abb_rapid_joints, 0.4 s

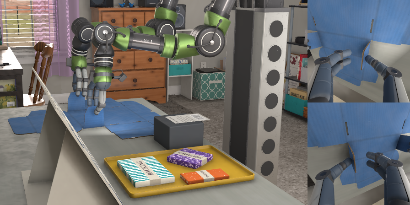R joints -11 15 86 -21 -97 -80, 579 -118 69, 12 35 -93, -3 94 35, 33, tips 0 -25 145, 12 26 146, -12 26 146. L joints -14 16 84 -21 -97 -78, 582 93 69, 12 -36 -93, 5 93 -35, 32, tips 0 24 144, 12 -26 146, -12 -26 146. Torso joints 670. Base. Camera 1028 1551 454, -40 -88 -24, -91 41 1
T_ROB_R: MoveAbsJ [-11.0,14.7,85.5,-20.6,-96.8,-79.8], vmax, fine, tool0;
T_ROB_R: g_MoveTo 33.2;
T_ROB_R: Set_thumb [0.0,-24.5,144.5];
T_ROB_R: Set_index [11.5,25.8,145.9];
T_ROB_R: Set_middle [-11.5,25.8,145.9];
T_ROB_L: MoveAbsJ [-13.7,16.0,83.7,-20.5,-96.7,-78.2], vmax, fine, tool0;
T_ROB_L: g_MoveTo 32.4;
T_ROB_L: Set_thumb [0.0,24.0,144.2];
T_ROB_L: Set_index [11.5,-25.6,145.7];
T_ROB_L: Set_middle [-11.5,-25.6,145.7];
Set_torso [670.1];
Set_base [0.0,0.0,0.0];

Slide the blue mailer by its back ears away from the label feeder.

T_ROB_R: MoveAbsJ [-12.6,14.7,83.9,-26.9,-96.1,-78.5], vmax, fine, tool0;
T_ROB_R: g_MoveTo 8.2;
T_ROB_R: Set_thumb [0.0,-23.4,145.4];
T_ROB_R: Set_index [11.5,22.5,146.2];
T_ROB_R: Set_middle [-11.5,22.5,146.2];
T_ROB_L: MoveAbsJ [-15.7,16.4,81.6,-27.0,-96.8,-76.3], vmax, fine, tool0;
T_ROB_L: g_MoveTo 6.0;
T_ROB_L: Set_thumb [0.0,23.8,145.4];
T_ROB_L: Set_index [11.5,-22.6,146.3];
T_ROB_L: Set_middle [-11.5,-22.6,146.3];
